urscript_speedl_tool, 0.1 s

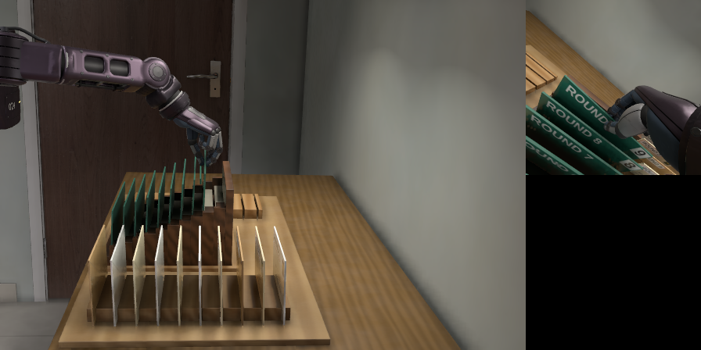R -104 314 1251, 7 100 6, 99 -7 11, 0, tips 12 33 104, 20 45 105, 5 44 105, -8 36 47, -18 35 42. Base. Camera 521, 1 26 96, 100 -4 0

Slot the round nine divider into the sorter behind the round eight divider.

speedl(in_tool([0.009, 0.000, 0.023, 0.03, -0.16, -0.01]), a=5)
rq_move(255)
set_thumb([0.000, 0.000, 0.000])
set_index([0.000, 0.000, 0.000])
set_middle([0.000, 0.000, 0.000])
set_ring([0.000, 0.000, 0.000])
set_little([0.000, 0.000, 0.000])
set_base([0.000, 0.000, 0.00])
